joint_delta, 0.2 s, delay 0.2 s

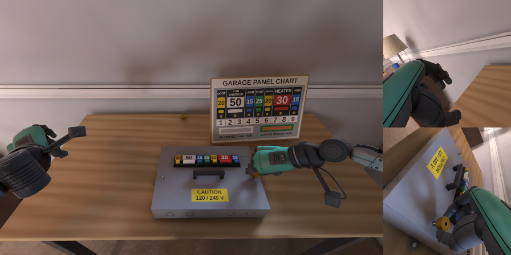R joints 30 82 -47 121 99 -37 -69, 410 -228 93, 36 1 -93, 9 99 5, 11, tips 16 29 124, 16 65 125, 6 45 63, -10 43 56, -22 42 51. L joints 3 71 -16 136 -3 -84 101, 467 359 196, 52 17 -84, -57 -66 -48, 48, tips 15 -15 124, 24 -78 125, 6 -78 125, -10 -40 66, -21 -39 60. Torso joints 286. Base. Camera 122 -5 553, 74 -5 -67, -6 -100 0

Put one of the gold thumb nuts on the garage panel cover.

R493491494491493506493489t502516495i502487496m500500500r500499500l500500500 L502499499499500500499499t500500500i500501500m500500500r500500500l500500499 B500500500
